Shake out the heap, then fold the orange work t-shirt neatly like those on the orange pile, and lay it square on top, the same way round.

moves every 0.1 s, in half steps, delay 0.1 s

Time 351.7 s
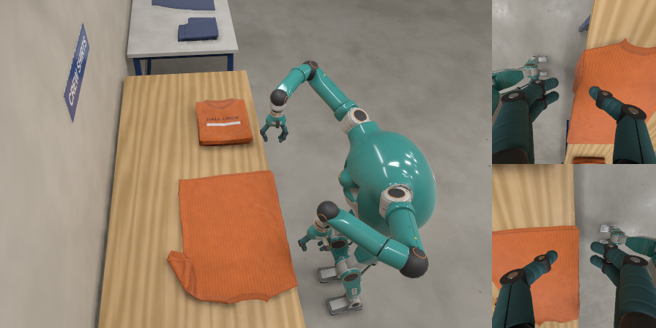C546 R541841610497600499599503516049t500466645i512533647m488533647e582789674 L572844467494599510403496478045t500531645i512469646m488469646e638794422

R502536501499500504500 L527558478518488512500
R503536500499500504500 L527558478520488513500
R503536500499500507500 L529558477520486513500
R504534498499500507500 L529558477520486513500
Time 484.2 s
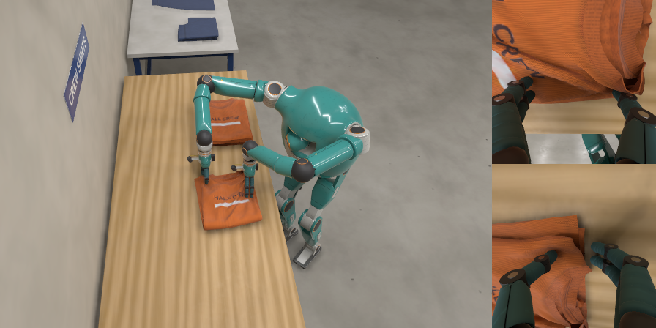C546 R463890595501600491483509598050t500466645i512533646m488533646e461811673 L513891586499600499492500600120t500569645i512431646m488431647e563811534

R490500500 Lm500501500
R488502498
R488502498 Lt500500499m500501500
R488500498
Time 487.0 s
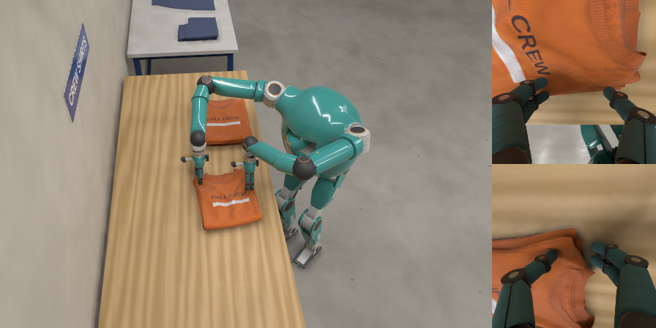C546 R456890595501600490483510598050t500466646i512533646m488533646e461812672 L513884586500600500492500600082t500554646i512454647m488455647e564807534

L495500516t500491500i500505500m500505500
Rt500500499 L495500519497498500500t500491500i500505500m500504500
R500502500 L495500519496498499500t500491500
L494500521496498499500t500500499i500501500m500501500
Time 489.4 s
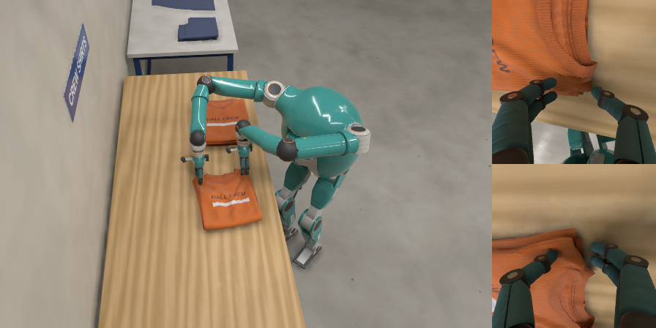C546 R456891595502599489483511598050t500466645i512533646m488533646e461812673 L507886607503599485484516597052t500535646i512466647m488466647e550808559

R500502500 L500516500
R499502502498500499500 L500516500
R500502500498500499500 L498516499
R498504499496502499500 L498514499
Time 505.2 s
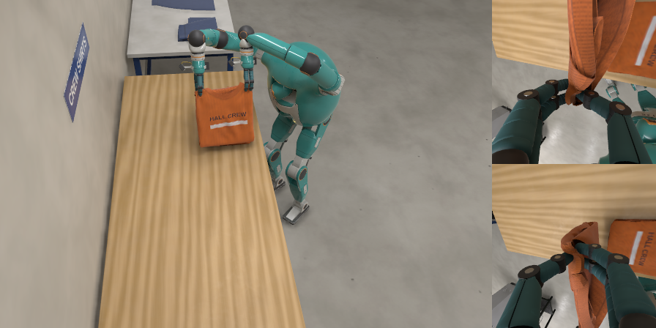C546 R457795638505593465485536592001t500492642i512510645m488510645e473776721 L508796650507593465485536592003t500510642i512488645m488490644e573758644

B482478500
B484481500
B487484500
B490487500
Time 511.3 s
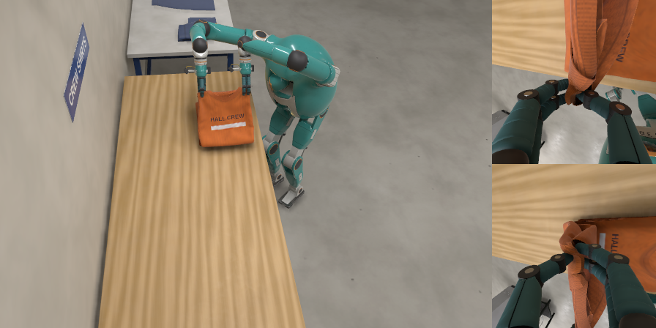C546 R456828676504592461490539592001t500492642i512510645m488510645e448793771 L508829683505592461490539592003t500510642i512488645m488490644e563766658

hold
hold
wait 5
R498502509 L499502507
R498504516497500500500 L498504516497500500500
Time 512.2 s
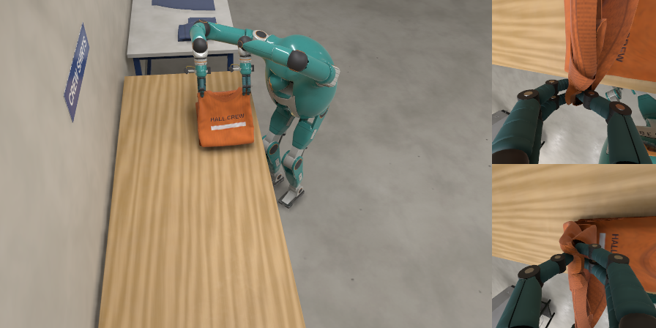C546 R456828676504592461490539592001t500492642i512510645m488510645e448793771 L508829683505592461490539592003t500510642i512488645m488490644e563766658

R497504520 L497504520
R496504518497500498500 L496504518497500500500
R495506519 L497506520
R497510523497500500500 L497508523497500500500
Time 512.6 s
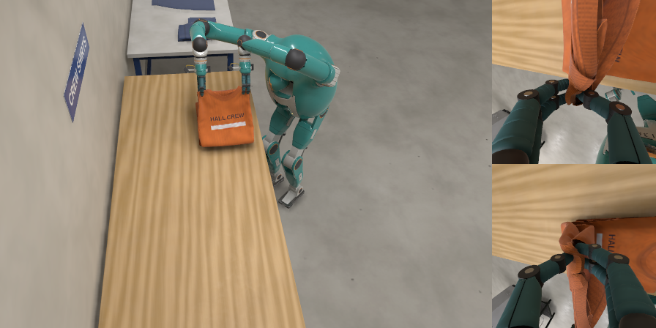C546 R455829679505591460490541591001t500492642i512510645m488510645e448793775 L508830686505591460490541591003t500510642i512488645m488490644e560766660

R496510528 L495508526
R496508528497500500500 L496510528498500499500
R496508525 L496510528498500499500
R496510525498500499500 L496510525
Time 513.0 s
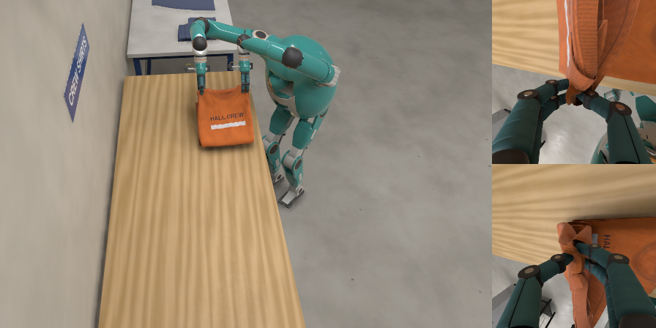C546 R455831685504591458490542590001t500492642i512510645m488510645e447795782 L507832692505591458490542590003t500509642i512488645m488490644e557766664

R497510526 L496508525497500500500
R496510528498500499500 L497510526e486498524
R496512525496500499500 L496512525497500500500e486498524
R495514522 L495514522e485502522
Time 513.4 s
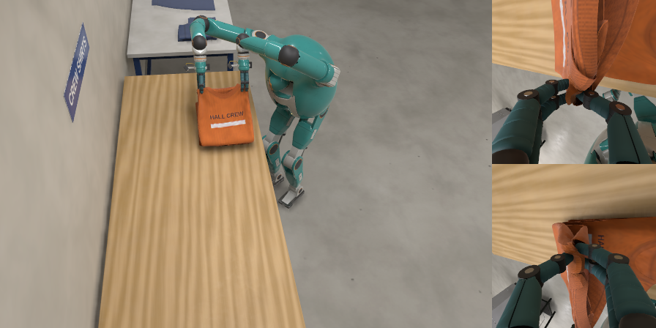C546 R454833690505590457490543590001t500492642i512510645m488510645e447795789 L506834697505590457490544589003t500509642i512488645m488490644e554766669

R497514520 L497516520497500500500
R497516520498500499500 L497518520
R497514520496500499500 L497516520497502500500
R497516523 L497516520
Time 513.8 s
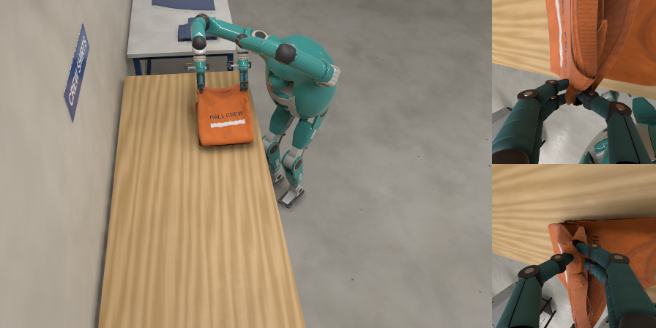C546 R453836695505589455490546588001t500492642i512510645m488510645e448797797 L505837702505589455490545588003t500509642i512488645m488490644e550768674

R497516523497500500500 L497516523497500498500
R497516520 L495516522
R497518520497500500500 L497516520497500500500
R497518520 L497516520497500500500
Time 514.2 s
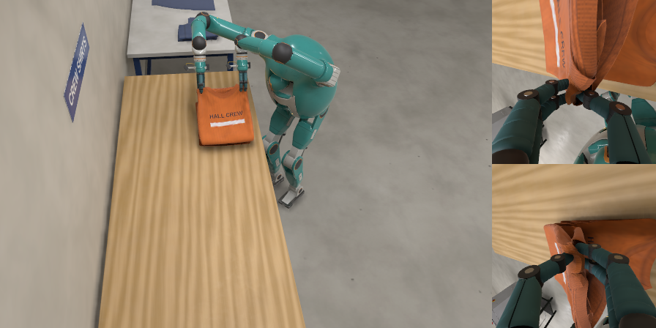C546 R453840699505588453490547588001t500492642i512509645m488510645e449797801 L505841706506588453491547588003t500509642i512488645m488490644e547769678

R495520522498500499500 L498518522497500500500
R495522522497500498500 L497522523497500500500
R495522522 L495524522
R495522522497500500500 L495524522498500499500
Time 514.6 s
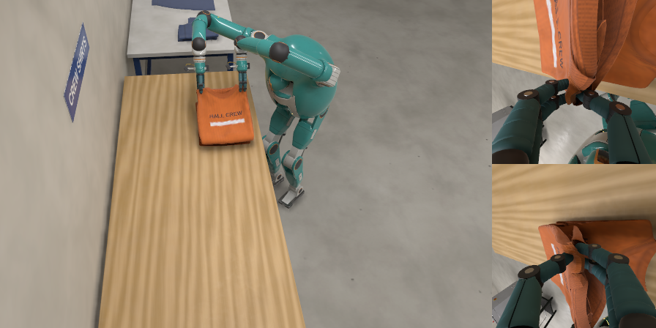C546 R452844704506587451491549587001t500492642i512509645m488510645e450798807 L504845711505587451490549586003t500509642i512488645m488490644e544771683

R498524522 L497524520
R498524522497500500500 L498524522497500500500
R495524522 L497524520
R495524522498500499500 L497522520497500500500
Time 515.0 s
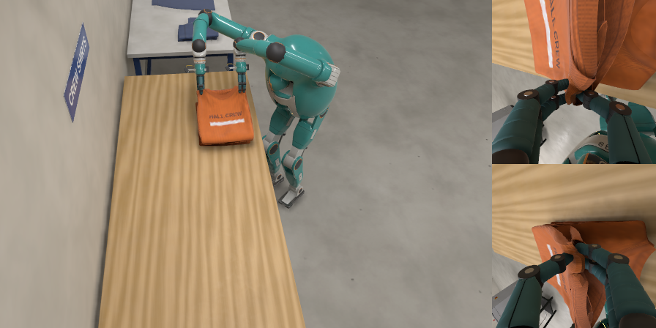C546 R451849708505586450491550586001t500492642i512509645m488510645e452798812 L503850715506586450490550586003t500509642i512488645m488490644e541774687

R497524520 L497524520
R498520519 L496522518m500517492
R498514512 L497514510
hold
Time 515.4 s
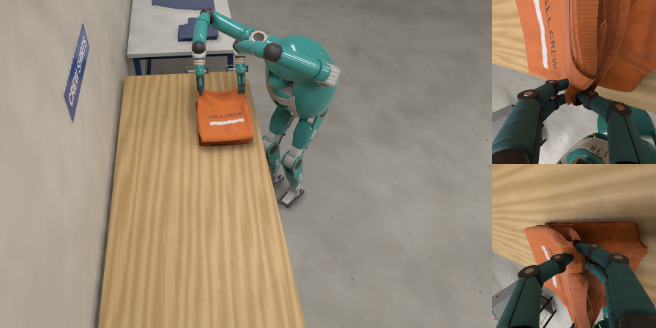C546 R451854713506586449491551585001t500492642i512509645m488510645e454798817 L503855720506586449490552585003t500509642i512488645m488490644e538778692

hold
hold
hold
hold
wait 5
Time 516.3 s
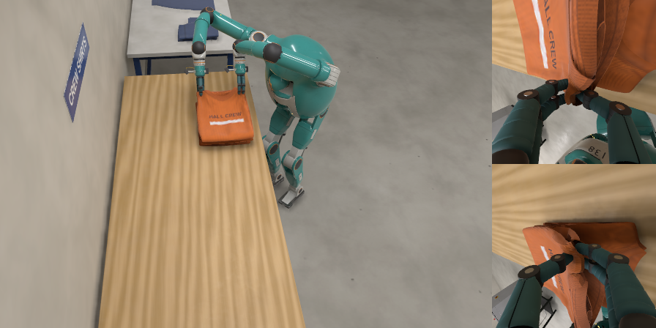C546 R451855713506586449491551585001t500492642i512509645m488510645e454798817 L503855720506586449490552585003t500509642i512488645m488490644e538778692

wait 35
R499506507497500500500 L499506507
R500514513 L500514513498500499500
R499516514 L500516516
R499516514497498500500 L499516514497500500500
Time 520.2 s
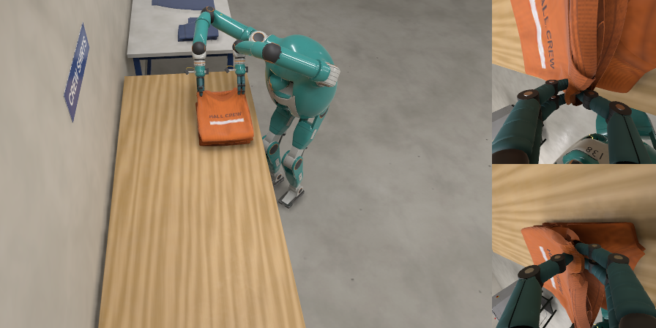C546 R451856715506585448491552585001t500492642i512509645m488510645e455798819 L503857721506585448490552585003t500509642i512488645m488490644e538779693

R497516513 L497516513
R497518513 L498518516
R497518513 L499518514498500499500
R499518514498500499500 L497518513
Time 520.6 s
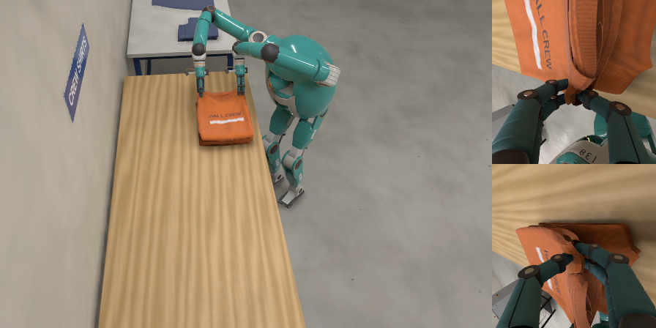C546 R450860717506585447490553584001t500492642i512509645m488510645e457798821 L502861725506585447490553584003t500509642i512488645m488490644e536781697

R499516514 L497516513
R497516513 L499516514499500502500
R497518513 L499518514
R499518514499500502500 L497518513
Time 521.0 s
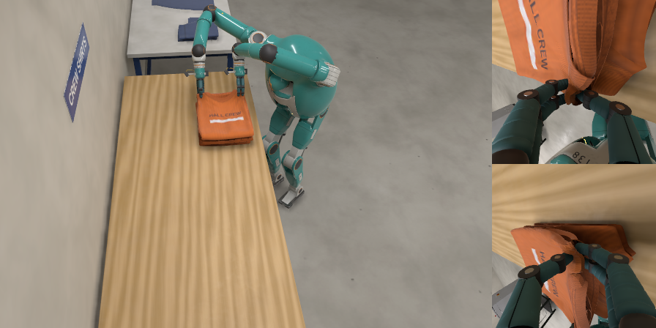C546 R450864720506584447491554584001t500492642i512509645m488510645e458797823 L502865727506584446490554583003t500509642i512488645m488490644e535784701

R498518512 L497518513
R500518510 L498518512
R500520510 L498520512
R498520512 L498520512
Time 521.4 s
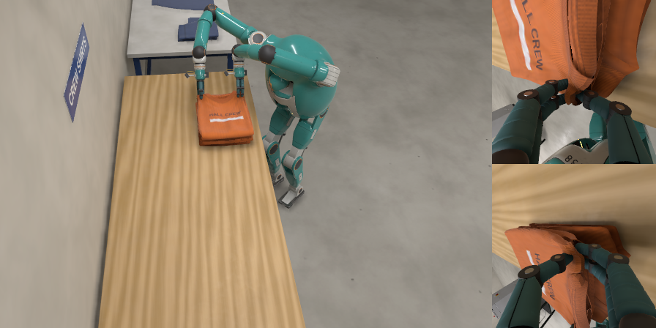C546 R450868722506584446490554583001t500492642i512509645m488510645e459797825 L502869730506584446490554584003t500509642i512488645m488490644e534787704

R498520512 L498518512
R498518512500498500500 L498518512e496510518
R498516509 L498518509e498508516
R498516506 L499516507500500500500
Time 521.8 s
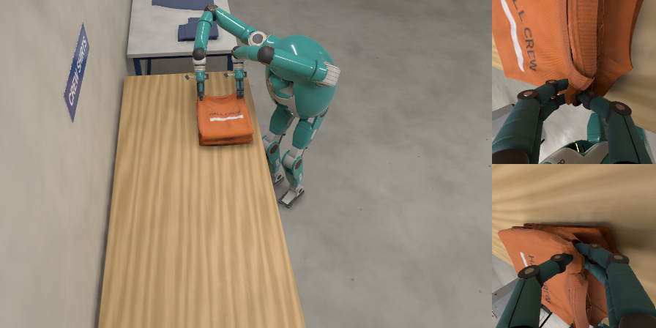C546 R449872725506584446489555583001t500492642i512509645m488510645e459797825 L501873732506584446490554583003t500509642i512488645m488490644e533790706

R501518506 L501514506
R499512504 L499512504
R500508503
hold
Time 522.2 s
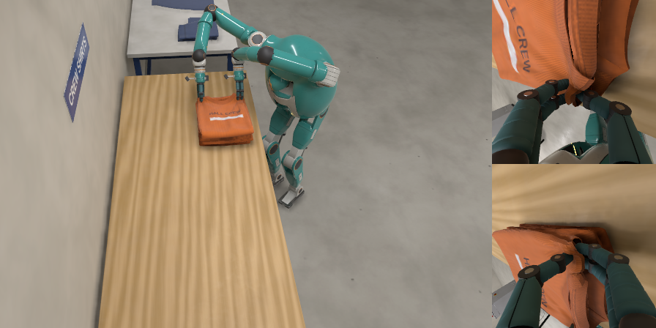C546 R449875726506584446490554583001t500492642i512510645m488510645e459798826 L501876733506584446490554583003t500509642i512488645m488490644e532792708

L500500500
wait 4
R499500502503500500500 L500498503503500500500
R499498504506500499500t500516492i500486494m500486494 L499498504506500499500t500484492i500515493m500513494
R498496506507500501500t500503499i500498499m500497499 L498498506507500501500t500497499i500504498m500502499
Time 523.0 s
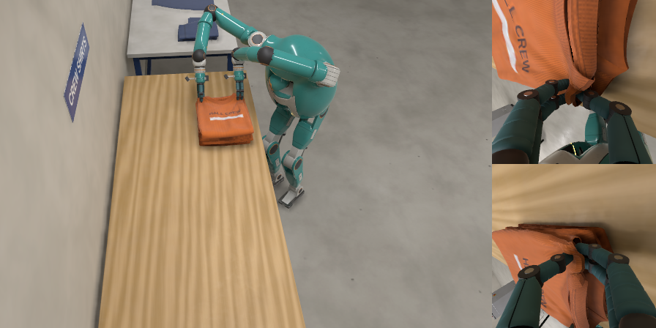C546 R449875726506585447490553584001t500492642i512510645m488510645e459798825 L501875734506585447490553584003t500509642i512488645m488490644e532792708

R498496506507500501500t500492502i500506501m500506501 L498496506507500501500t500509503i500495501m500493502
R498498506507500501500t500485503i500512502m500512502 L498496506507500501500t500514503i500489501m500488502
R498498506507500501500t500488503i500508502m500509502 L501496506507500501500t500512503i500492501m500491502
R499498504506500502500t500487502i500510501m500510501 L501496506506500502500t500512501i500490500m500490501
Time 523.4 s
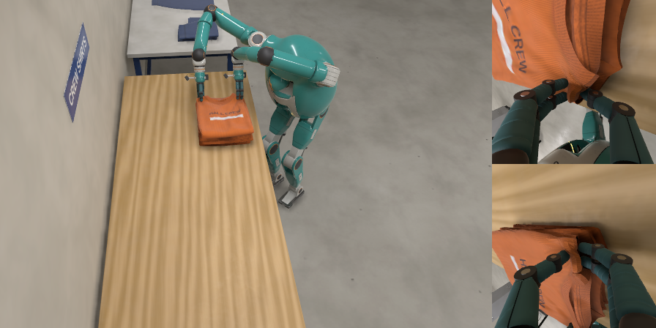C546 R449874727506587452489549587018t500482645i512517646m488517646e459798825 L501875735506587452490549587020t500519645i512481646m488482646e532791706

R501496506506500502500t500496500i500504500m500504500 L499498504506500502500t500504500i500496500m500496500
R501496506507500501500t500494500i500507500m500506500 L499498504507500501500t500505500i500494500m500494500
R499498504507500501500t500498500i500503500m500503500 L499498504507500501500
R499498504507500501500t500495500i500506500m500506500 L498498506507500501500t500505500i500495500m500494500
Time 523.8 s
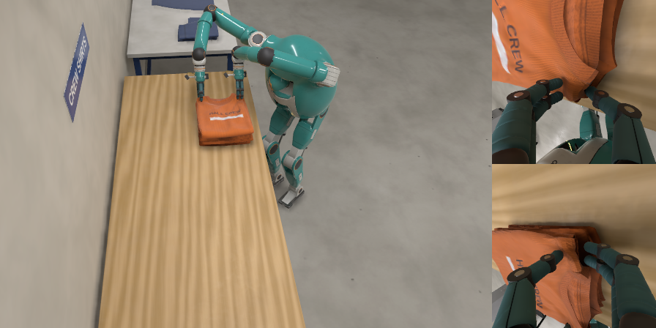C546 R449874729505590456489544589033t500474646i512524647m488524647e459798825 L501874736505590456489544589035t500527646i512474647m488475647e533791704

R499498507506500499500t500497500i500503500m500503500 L499498507506500499500m500496500
R499498507506500499500t500494500i500506500m500506500 L501498506506500499500t500505500i500495500m500495500
R499498507506500502500t500497500i500503500m500503500 L499498504506500502500
R499498504506500502500t500494500i500506500m500506500 L498498506506500502500t500505500i500495500m500495500
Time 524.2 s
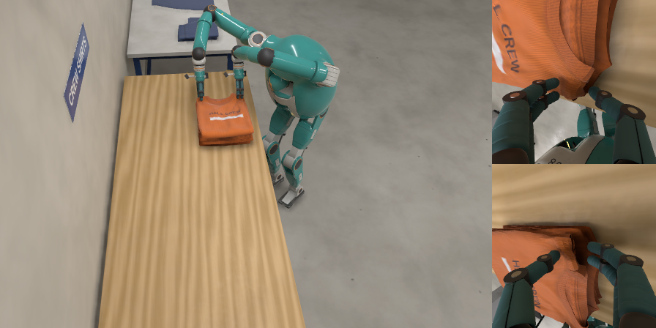C546 R448873730505592460489540591043t500469646i512529647m488529647e458798824 L501874738505592460489540591045t500532646i512469647m488470647e533791702

R499500504507500501500t500497500i500503500m500503500 L498498506507500501500
R499500507507500501500t500494500i500506500m500506500 L501500506507500501500t500505500i500495500m500495500
R499498507507500501500 L501500506507500501500
R499490504 L499492504
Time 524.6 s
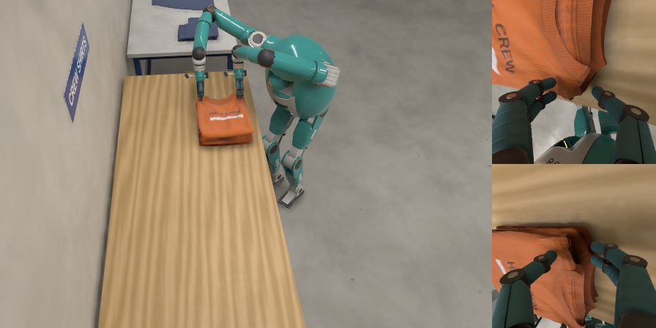C546 R448873732504594465488535593053t500464646i512534647m488534647e458798823 L501874739504594465489535593055t500537646i512465647m488465647e533790700

R500484503504500501500 L499484504504500501500
R499478504504500501500 L499476504504498501500
R499474504506500499500 L499474504506498499500
R499472504506500499500 L499472504507500501500
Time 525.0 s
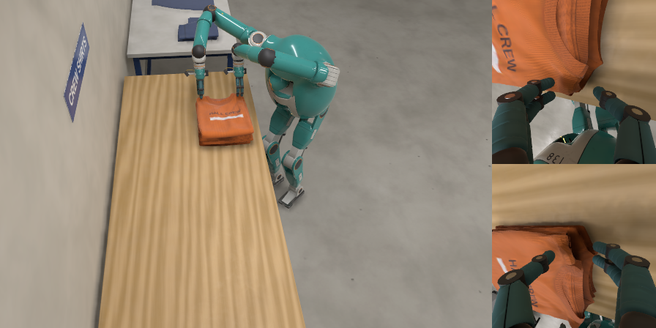C546 R448869733504595469488532594057t500462646i512536647m488537647e458797823 L500869740504595469488532594058t500538646i512463647m488463647e534788698

R499472504506498502500 L499472504506500502500
R499476504504498501500 L499476504504498501500
R500478500504500501500t500496500i500504500m500504500 L500480503t500504500i500496500m500496500
R502476488506500499500t500488500i500512500m500512500 L501478493504500501500t500512500i500488500m500487500
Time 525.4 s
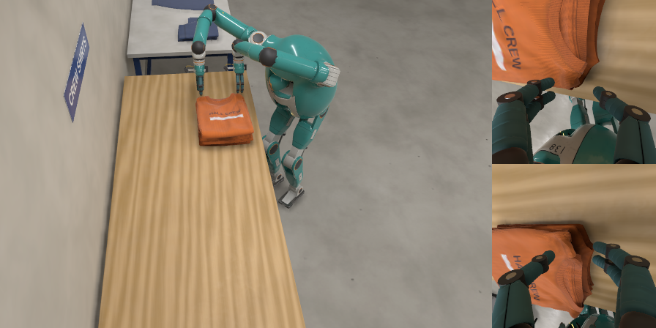C546 R448864734504596472487528595058t500462646i512537647m488537647e458797823 L500865741504596472487528595058t500538646i512463647m488463647e534786696

R501472476507500501500t500480500i500520500m500520500e482500471 L501472483507500501500t500520500i500480500m500479500
R503464464507498501500t500483500i500518500m500518500 L503466474507498501500t500517500i500483500
R504458457509498502500i500511499m500511499 L502460471509498502500
R505454455509500502500 L504456470509500502500
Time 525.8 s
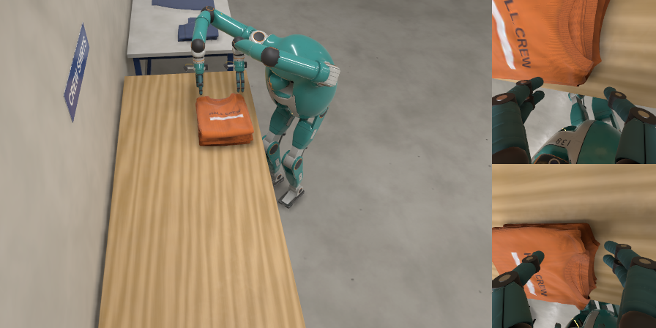C546 R449856727503597478486523596097t500442646i512556647m488556647e453797815 L500857737503597478486523596097t500558646i512444647m488443647e537781688

R504448450509500502500 L505450465510500500500i500498500
R504446447512498502500 L504446462512498502500
R505444445512498502500e482488420 L503446461512498502500
R506442444512498502500 L504446462512498502500
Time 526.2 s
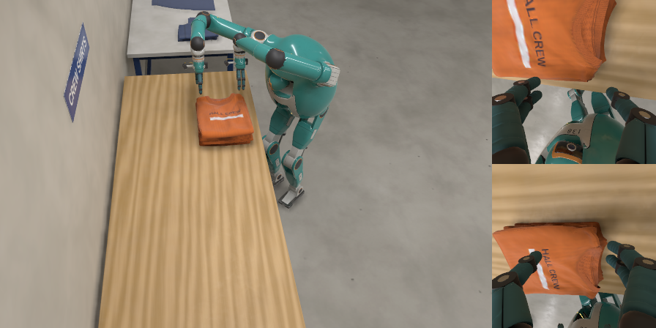C546 R449846718502599484485516598099t500442646i512557647m488558646e449798804 L501847730502599485485515598099t500559646i512442647m488442647e541778680

R505442445510500503500 L504446462510498500500
R505446448510500503500 L504448462510498500500
R504448450510498503500 L503450464509500502500
R504452452512498502500 L503454467509500502500
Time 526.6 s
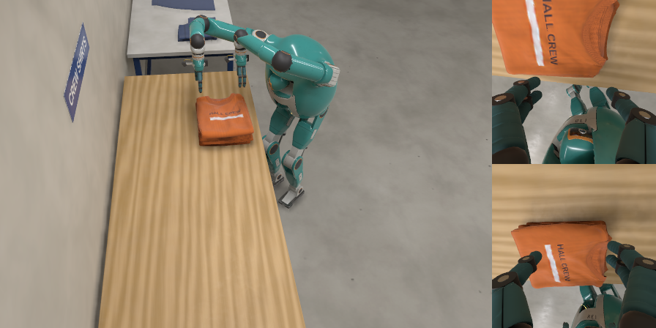C546 R450832705501600493484507598099t500441646i512558647m488558646e447793782 L502834721501600493484507599100t500559646i512442647m488442647e549774668

R504456457509500502500 L504458470509498502500
R503462464506500502500 L503464474509498502500
R502468471506498502500e515476458 L502470481507500501500
R501482483e511480476 L500482490
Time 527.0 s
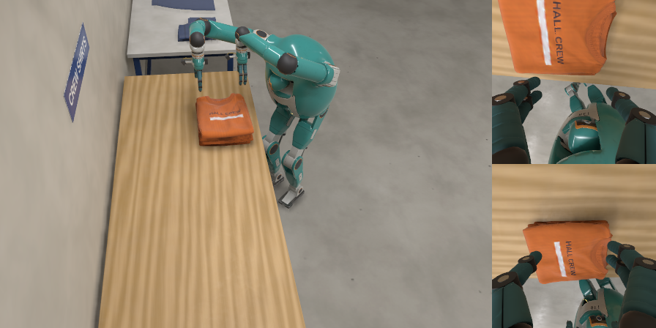C546 R451824697500600499483501599099t500441646i512558647m488558646e450789769 L502826716500600500483500599100t500559646i512442647m488442647e553773662

hold
R500500500 L500500500
Le503494502
hold
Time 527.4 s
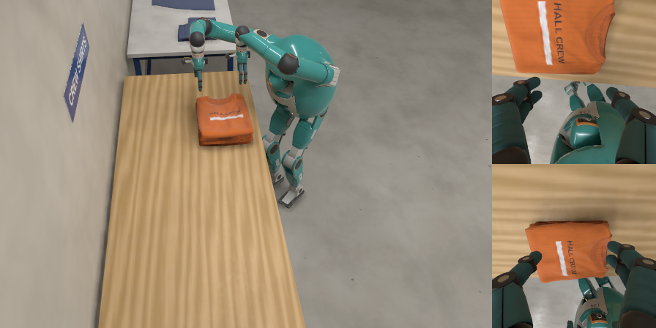C546 R451823696500600500483500599099t500441646i512558647m488558646e450788768 L502826715500600500484500599100t500559646i512442647m488442647e554773661

hold
hold
hold
hold
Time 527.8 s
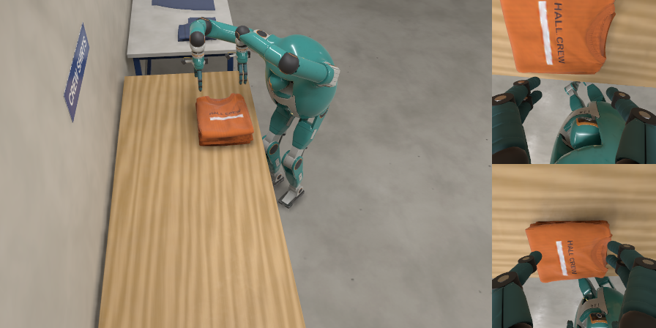C546 R451823696500600500483500599099t500441646i512558647m488558646e450788768 L502826715500600500483500599100t500559646i512442647m488442647e554772662

hold
hold
hold
hold
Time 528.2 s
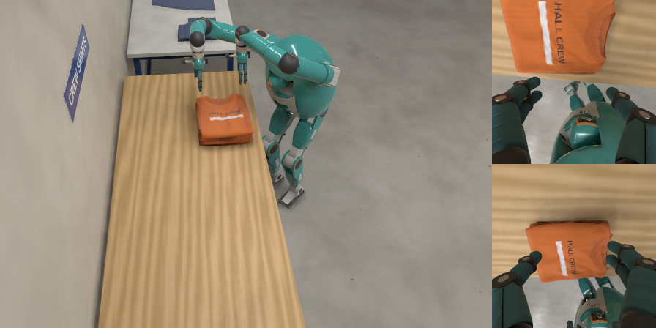C546 R451823696500600500483500599099t500441646i512558647m488558646e450788768 L502826715500600500484500599100t500559646i512442647m488442647e554772662

done
